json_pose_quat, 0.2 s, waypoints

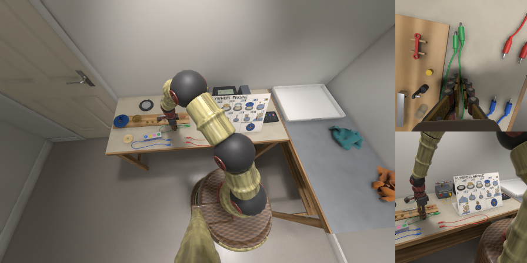R 544 325 20, 0 0 -100, -97 -22 0, 5. Base. Camera 42 191 926, 45 -4 -89, -8 -100 0
{"arm": {"position": [0.544, 0.325, 0.020], "rotation": [0.001, -0.782, 0.623, 0.001], "gripper": 0.005}, "base": [0.000, 0.000, 0.000]}

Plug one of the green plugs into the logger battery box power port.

{"arm": {"position": [0.541, 0.327, 0.027], "rotation": [0.003, -0.782, 0.623, 0.002], "gripper": 0.000}, "base": [0.001, 0.000, 0.000]}
